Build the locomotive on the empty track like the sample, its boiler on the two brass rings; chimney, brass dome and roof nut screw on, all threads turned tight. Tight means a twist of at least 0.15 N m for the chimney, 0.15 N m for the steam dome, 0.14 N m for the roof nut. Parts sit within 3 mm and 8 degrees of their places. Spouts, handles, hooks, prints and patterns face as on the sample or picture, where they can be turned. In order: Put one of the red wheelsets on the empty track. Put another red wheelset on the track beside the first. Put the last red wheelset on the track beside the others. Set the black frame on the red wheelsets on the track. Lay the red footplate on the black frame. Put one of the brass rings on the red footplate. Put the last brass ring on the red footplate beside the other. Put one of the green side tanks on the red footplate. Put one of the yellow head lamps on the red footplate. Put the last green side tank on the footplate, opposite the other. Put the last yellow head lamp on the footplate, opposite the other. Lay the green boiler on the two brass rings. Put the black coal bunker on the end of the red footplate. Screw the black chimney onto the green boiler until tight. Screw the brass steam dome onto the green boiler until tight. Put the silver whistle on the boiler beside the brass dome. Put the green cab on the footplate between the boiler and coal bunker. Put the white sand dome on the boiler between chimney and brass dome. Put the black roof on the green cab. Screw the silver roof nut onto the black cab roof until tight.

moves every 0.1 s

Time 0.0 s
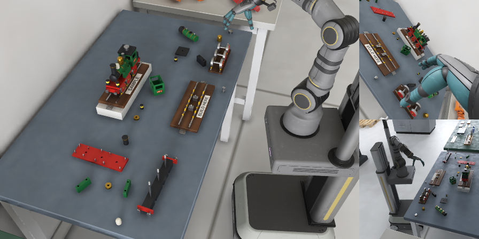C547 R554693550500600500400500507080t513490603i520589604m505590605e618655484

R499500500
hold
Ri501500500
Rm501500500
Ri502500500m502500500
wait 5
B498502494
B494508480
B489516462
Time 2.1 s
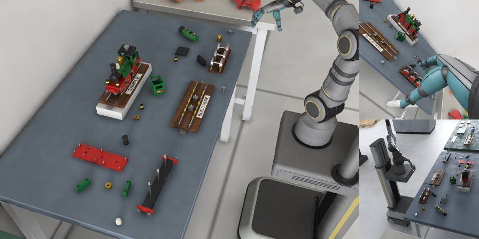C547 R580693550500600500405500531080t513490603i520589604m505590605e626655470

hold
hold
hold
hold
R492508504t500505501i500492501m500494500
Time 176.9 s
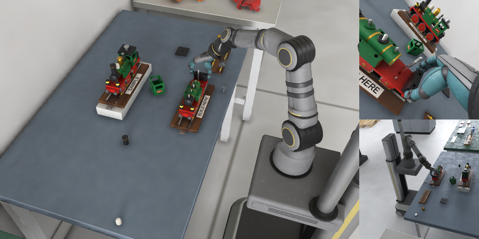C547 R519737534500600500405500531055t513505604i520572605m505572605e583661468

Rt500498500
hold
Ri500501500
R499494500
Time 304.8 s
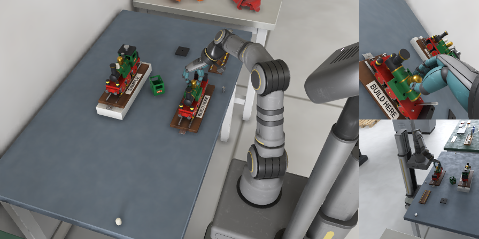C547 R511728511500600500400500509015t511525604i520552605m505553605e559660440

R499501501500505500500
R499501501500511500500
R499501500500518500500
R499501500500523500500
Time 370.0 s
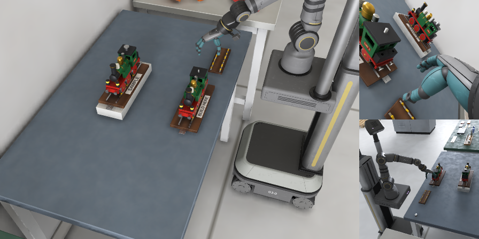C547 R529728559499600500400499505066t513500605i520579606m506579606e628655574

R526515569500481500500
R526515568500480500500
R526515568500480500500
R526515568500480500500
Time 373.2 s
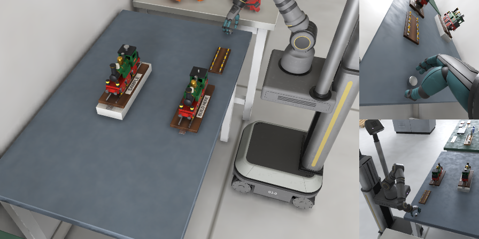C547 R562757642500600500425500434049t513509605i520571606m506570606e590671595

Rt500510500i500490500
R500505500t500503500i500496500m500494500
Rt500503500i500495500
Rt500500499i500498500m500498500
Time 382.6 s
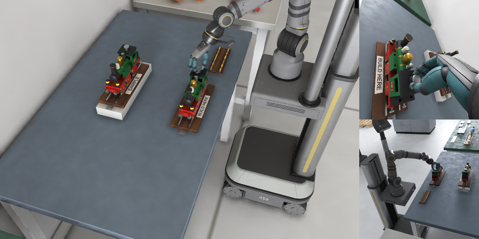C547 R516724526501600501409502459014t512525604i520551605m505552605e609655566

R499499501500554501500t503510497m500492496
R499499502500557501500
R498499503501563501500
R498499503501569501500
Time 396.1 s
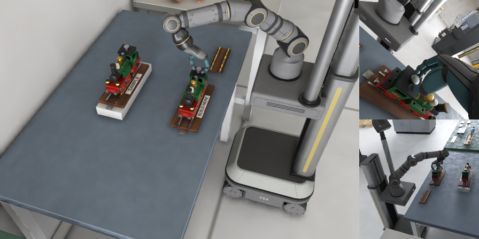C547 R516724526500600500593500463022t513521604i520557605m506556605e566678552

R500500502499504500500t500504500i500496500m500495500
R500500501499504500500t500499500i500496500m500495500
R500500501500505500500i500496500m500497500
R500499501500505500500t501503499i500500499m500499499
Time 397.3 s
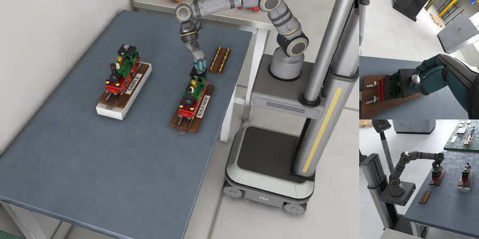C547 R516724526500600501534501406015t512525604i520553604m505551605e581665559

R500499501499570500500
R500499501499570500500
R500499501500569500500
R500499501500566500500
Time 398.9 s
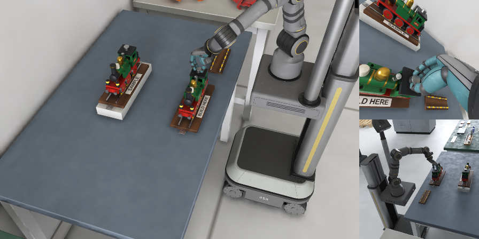C547 R516724527501600498429502571014t511525604i520552604m505552605e596658554

R500499501502571500500
R500499501502571499500
R500499501502565499500
R500500500501557499500
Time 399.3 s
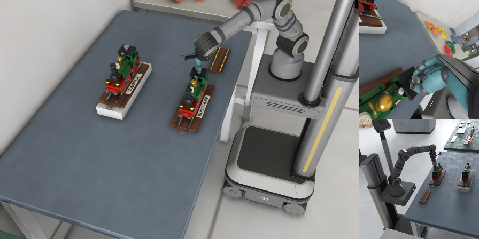C547 R516724527500600499508501600014t511525604i520552604m505552605e582668544

R500500501501541499500t503511497i499495499
R500499501501524499500
hold
hold
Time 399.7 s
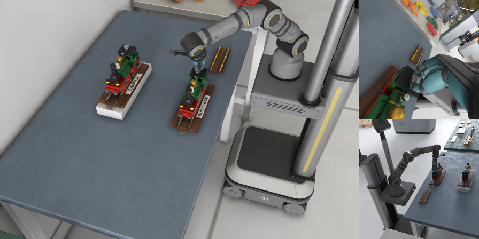C547 R516724526500600500542500591015t512525604i520553605m505552605e575674541

hold
hold
R500500501500499500500t502508498i499496499m500496499
R500500501500496500500t501502500i500499500m500499500
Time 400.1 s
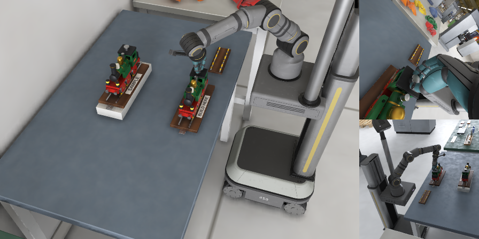C547 R516724526500600500542500591015t512525604i520553605m505552605e575674541

R499499501500485500500t500499500i500501500m500501500
R499499501500471500500t500499500i500501500m500501500
R499500501500455500500t500498500i500502500m500502500
R500499501499442500500t500498500i500503500m500502500
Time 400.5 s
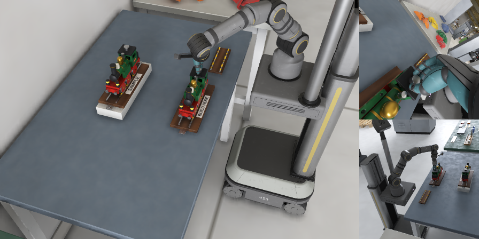C547 R516724526500600500511500599019t512523604i520555605m505555606e579670542

R500499501499434500500t500498500m500502500
R501499501500430500500
R501499501500429501500m500502500
R501499500500429501500i500501500m500502500
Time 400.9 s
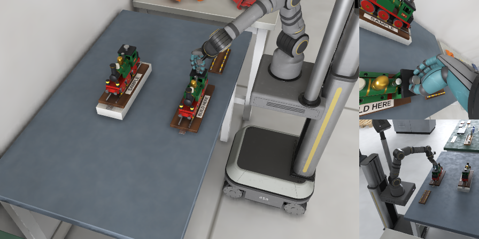C547 R516724527501600499440501580023t512521604i520557605m505557606e593660551

R501500500500429501500t501499500
R501500500500429500500
R500500501500433500500
R500499501499437501500
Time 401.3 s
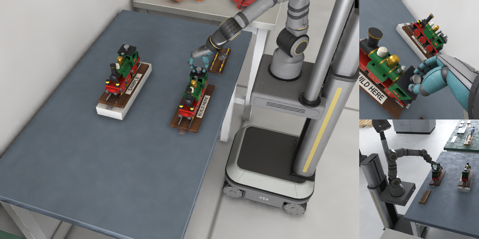C547 R516724526502600500401502516025t513521604i520558605m505558606e606655561

R499498501499442501500
R498498502499445502500
R498498502499446502500
R498499502499444502500
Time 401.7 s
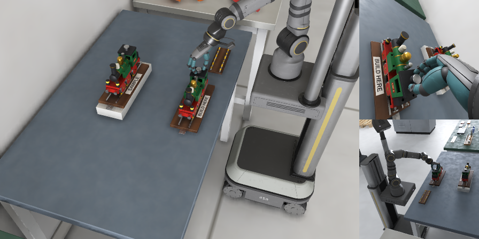C547 R517724527502600500410502457025t513521604i520558605m505558606e610655565

R498498500499442502500
R498498499499438502500
R498498499498433501500m501501500
R499498499498430501500
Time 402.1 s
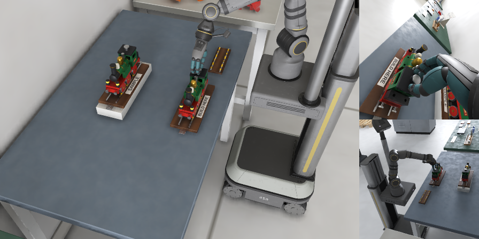C547 R516724526501600501456502410025t513521604i520558605m505558605e601656562

R499498500498428501500
R500499500498428501500
R500500501498428500500
R500500501499428499500e445536485
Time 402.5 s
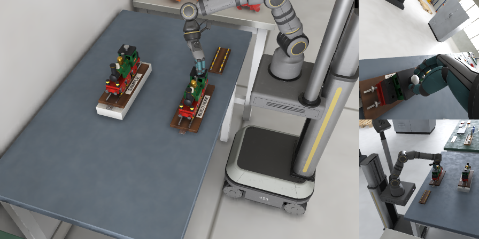C547 R516724526500600500523501403025t513521604i520558605m506559606e583663559

R501500502499429499500
R501500502500434499500
R501500501500442499500
R501499501500457500500
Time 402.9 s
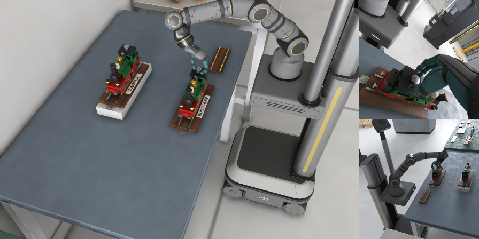C547 R516724526500600500586500450025t513521604i520558605m506559606e569675554

R501499501499474500500
hold
hold
hold
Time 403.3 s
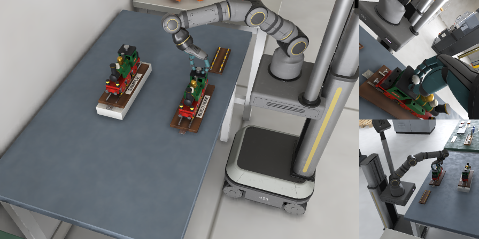C547 R516724526500600499593500464025t513521604i520558605m506559606e566678552

hold
R500499501500502500500t500502500i500498500m500497499
R500499501500503500500t500504500i500496500m500494500
R500499501500504500500i500496500
R500500501500505500500t500504500i500496500m500495500
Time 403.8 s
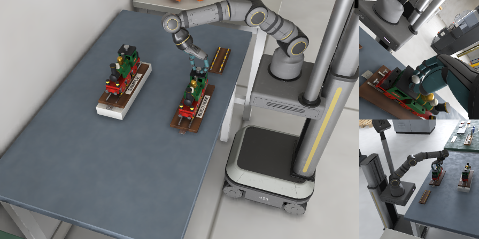C547 R516724526500600499592500461018t513523604i520554605m506554605e566678552

R500500501500505500500t500498500i500496500m500494500
R500500501500505500500t500498500i500497500m500497500
R500499501500504500500t500505499i499499500m499498499
R500499502500506500500t501511497i499497498m499496497
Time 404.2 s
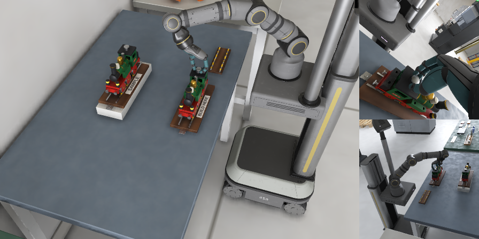C547 R516724526500600500590500457017t512523604i520553605m505552606e567677553

R499500501500516500500t501515496i499495498m499494497
R500500501500529500500t501512497i499494498
R500499501500544500500t501512497i499493498m500493497
R500499501500557500500e536468511
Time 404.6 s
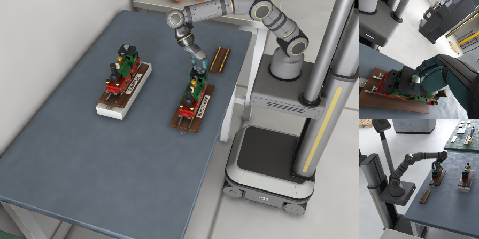C547 R516724526500600500572500430014t512524604i520552605m505551605e570673555

R500499501500565500500i499494498
R500499501500569500500
R500499501500570500500
R500499501500570500500
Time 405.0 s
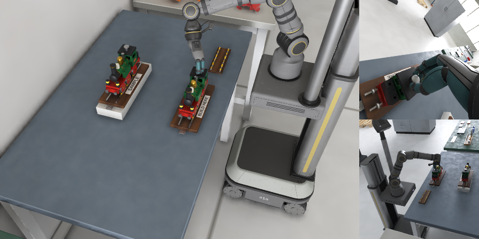C547 R516724526500600501515501401015t512524604i520552605m505551605e585662559

R500499501499570500500
R500499501499569501500
R500499501500565501500
R501500501500561501500
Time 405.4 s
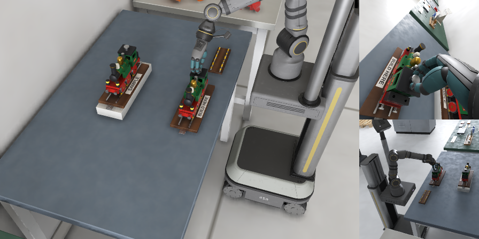C547 R516724526501600501436501423014t511524604i520552605m505551605e602656563

R500499501500557501500
R500499501500554501500
R500499500500553501500
R499499500500554501500
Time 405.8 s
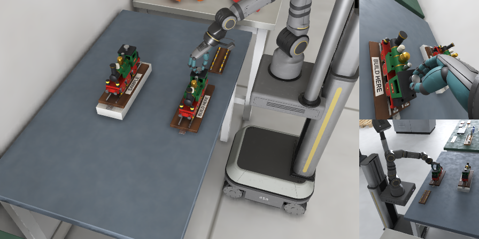C547 R517724526502600500404502473014t512525604i520552605m506552605e610655565

R498499500500557501500
R498499501501561502500
R497499501502565502500
R497499501502568502500t503512497
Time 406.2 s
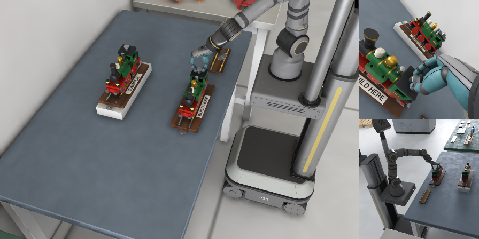C547 R516724527502600499407502538014t511525604i520552605m505552605e606655561

R498499501502570501500
R499499501502571501500
R500499500502571500500
R500499500502571500500e453530462
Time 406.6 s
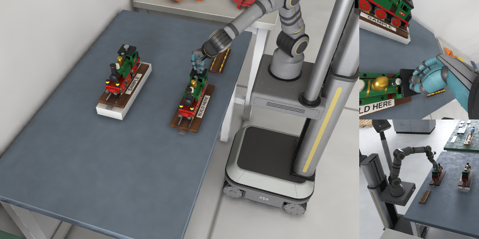C547 R516724527500600499451501587014t512525604i520552605m505552605e593660552

R500499500502571500500
R500499500502566499500
R500500500501558499500
R500500500501543499500
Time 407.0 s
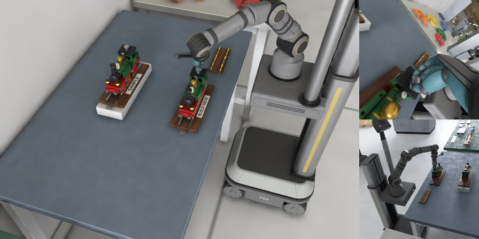C547 R516724527500600499528501596014t512525604i520552605m505552605e579670542

hold
hold
R500499501500504499500
hold
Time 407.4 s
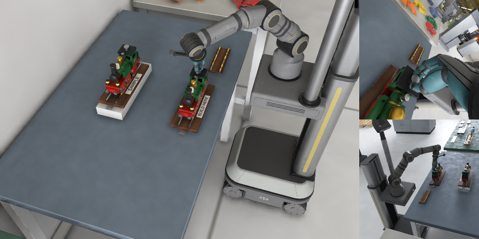C547 R516724526500600500542500591014t512525604i520552605m505552605e575674541

hold
R499499501500499500500t502509497i499495498m500495498
R499499501500495500500t501503499i500498499m500498499
R499499501500484500500t500499500i500501500m500501500
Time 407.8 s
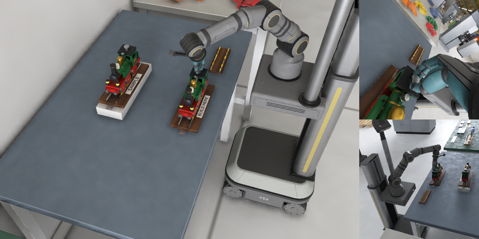C547 R516724526501600500540500592016t512524604i520553605m506553605e575674541

R500499501500471500500t500499500i500501500m500501500
R500500501500455500500t500498500i500502500m500502500
R500500501500442500500t500497500i500502500m500502500
R500499501500433500500t500496500i500503500m500503500
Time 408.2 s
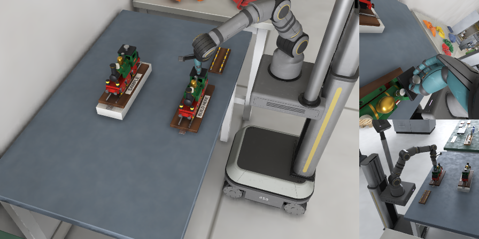C547 R516724527501600500493500600021t512522604i520556605m506555606e583668544

R500499501500429500500t500498500i500502500
R501499500500428500500m500503499
R501499500500428500500i500501500
R501499500500428500500m500501500
